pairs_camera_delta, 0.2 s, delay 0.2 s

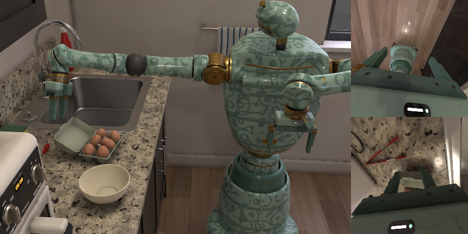R -426 -6 1350, -10 99 13, 22 -10 97, 52. L 360 98 1191, 0 87 50, -100 -4 7, 110. Camera 781, 0 -87 -50

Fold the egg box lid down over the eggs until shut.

R: position x=+4 y=+24 z=+13 rotation rx=+0.1 ry=+0.0 rz=+0.0 grip=-52 | L: position x=+0 y=+0 z=+0
